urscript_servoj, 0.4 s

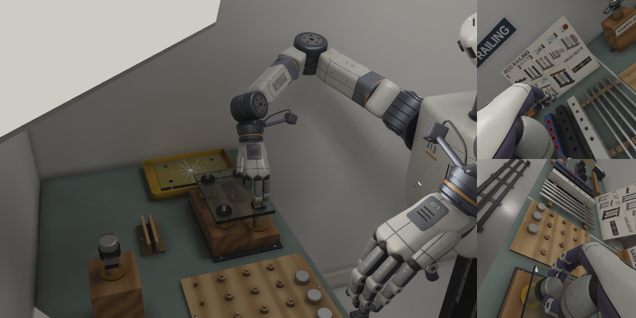R joints 123 65 -125 113 127 -52 -46, 459 -221 925, -1 0 -100, 21 98 0, 26, tips 15 26 124, 24 67 125, 6 67 125, -10 41 57, -22 41 52. L joints 107 68 -63 116 87 -101 46, 459 305 1135, 0 0 -100, -100 0 0, 96, tips 15 12 123, 21 -106 124, 4 -106 125, -13 -107 122, -28 -104 102. Torso joints 593. Base. Camera 798 692 1596, -26 -83 -50, -96 30 0
servoj([2.1476, 1.1360, -2.1882, 1.9747, 2.2084, -0.9114, -0.8029]) # right
rq_move(186) # right
set_thumb([0.015, 0.026, 0.124]) # right
set_index([0.024, 0.067, 0.125]) # right
set_middle([0.006, 0.067, 0.125]) # right
set_ring([-0.010, 0.041, 0.057]) # right
set_little([-0.022, 0.041, 0.052]) # right
servoj([1.8620, 1.1872, -1.0934, 2.0278, 1.5186, -1.7587, 0.8054]) # left
rq_move(0) # left
set_thumb([0.015, 0.012, 0.123]) # left
set_index([0.021, -0.106, 0.124]) # left
set_middle([0.004, -0.106, 0.125]) # left
set_ring([-0.013, -0.107, 0.122]) # left
set_little([-0.028, -0.104, 0.102]) # left
set_torso([0.593])
set_base([0.000, 0.000, 0.0000])

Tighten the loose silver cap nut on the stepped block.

servoj([2.3247, 1.1933, -2.3377, 2.2131, 1.6002, -0.7512, 0.2502]) # right
rq_move(226) # right
set_thumb([0.017, 0.043, 0.120]) # right
set_index([0.023, 0.057, 0.122]) # right
set_middle([0.006, 0.060, 0.122]) # right
set_ring([-0.010, 0.042, 0.056]) # right
set_little([-0.021, 0.041, 0.051]) # right
servoj([1.8638, 1.1854, -1.0932, 2.0264, 1.5185, -1.7609, 0.8051]) # left
set_base([0.000, 0.000, -0.0001])
